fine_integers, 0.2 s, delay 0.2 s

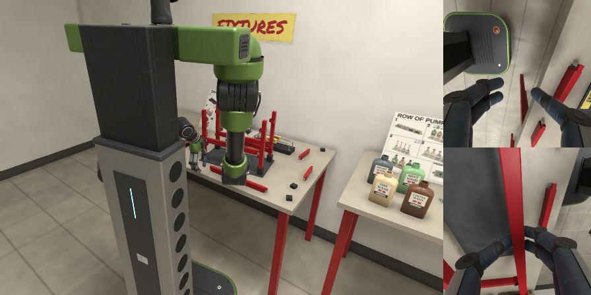R 521 -14 876, -8 21 -97, -100 4 9, 10, tips 0 -13 144, 12 14 146, -12 14 146. L 310 52 834, -1 -16 -99, 100 -7 0, 40, tips 0 29 146, 12 -28 146, -12 -28 146. Base. Camera -633 -518 1477, 81 39 -44, 44 -90 1
52051,-1442,87631,-20983,21961,3189,957,0,-1269,14446,1152,1386,14650,-1152,1411,14611,30951,5226,83439,22207,20624,-1761,3971,0,2908,14566,1151,-2778,14634,-1152,-2770,14622,0,0,0

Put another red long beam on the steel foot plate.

52442,-1642,86785,-21497,21797,2902,0,0,1214,13173,1151,-989,13464,-1152,-859,13518,30948,5226,83439,22208,20623,-1761,3963,0,2913,14561,1151,-2727,14622,-1152,-2718,14613,0,1,3
